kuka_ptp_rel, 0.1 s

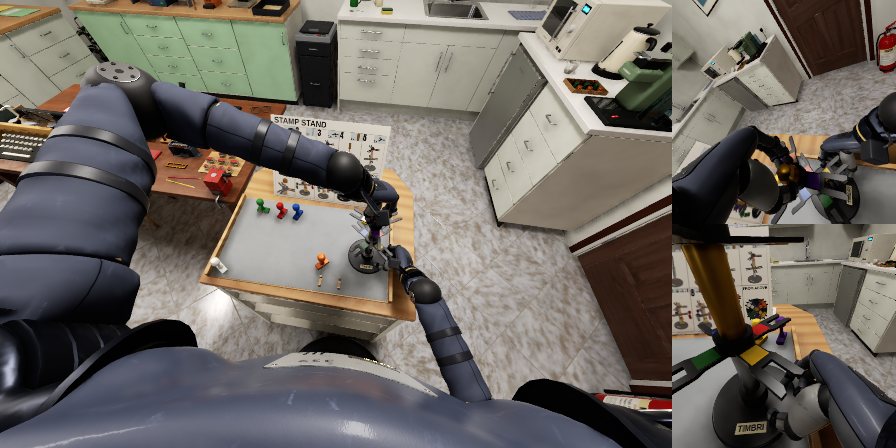R joints -14 12 -18 106 5 -36 55, 444 -93 29, 22 58 -78, 94 -34 1, 20, tips 18 23 124, 16 72 125, 6 44 73, -10 41 65, -21 40 59. L joints 96 22 -112 112 56 -44 57, 455 -50 242, 0 0 -100, -62 78 0, 22, tips 16 -27 124, 24 -64 125, 7 -64 125, -10 -41 58, -21 -40 52. Torso joints 879. Base. Head 8 57. Camera 118 10 717, 54 7 -84, 14 -99 0

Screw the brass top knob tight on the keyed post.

R: PTP_REL {A1 -0.01, A2 -0.07, A3 -0.01, A4 -0.01, A5 -0.09, A6 -0.01, A7 0.00}
R: GRIP(24.0)
L: PTP_REL {A1 1.31, A2 -0.32, A3 -1.73, A4 -2.02, A5 9.49, A6 4.36, A7 -13.51}
L: GRIP(7.6)
